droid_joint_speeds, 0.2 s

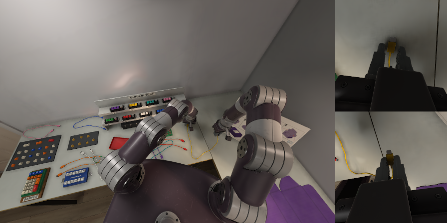R joints 6 40 27 95 3 17 -32, 445 -226 140, 2 1 -100, 40 -92 0, 11. L joints -26 79 11 55 -9 28 37, 540 -32 30, 14 1 -99, 6 -100 0, 25. Torso joints 834. Base. Camera 16 15 901, 57 13 -81, 22 -97 0

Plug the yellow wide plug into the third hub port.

[0.00, 0.00, 0.00, 0.00, 0.00, 0.00, 0.00, 1.00, 0.00, 0.25, -0.05, -0.21, -0.01, 0.01, 0.03, 0.74, 0.000, 0.000, 0.000, 0.00]
